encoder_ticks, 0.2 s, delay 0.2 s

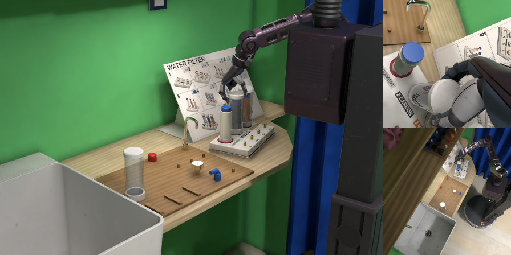R joints 105 63 -122 106 80 -53 18, 470 -275 171, -24 -21 -95, 86 41 -30, 51, tips 8 6 104, 22 69 105, 7 71 105, -8 36 47, -18 35 43. Torso joints 723. Base. Camera -451 1211 733, 56 -75 -36, -80 -60 0
3237,2768,661,3256,2958,1446,2257,51,8,6,104,22,69,105,7,71,105,-8,36,47,-18,35,43,723,0,0,2048

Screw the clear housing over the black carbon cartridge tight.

3249,2757,647,3269,2897,1407,2466,36,19,24,103,18,59,104,5,59,103,-8,36,47,-18,35,43,723,0,0,2048
